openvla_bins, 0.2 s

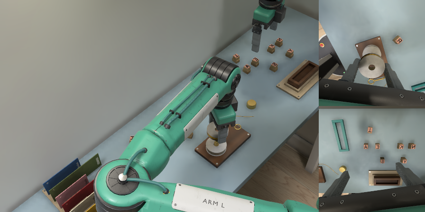R 321 -212 1252, 7 65 75, 59 -64 50, 110. L 156 63 1106, 7 65 76, -27 -72 64, 57. Camera 1785, -7 -65 -76

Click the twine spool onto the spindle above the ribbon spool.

128 128 128 128 128 128 255 129 130 131 128 128 128 96
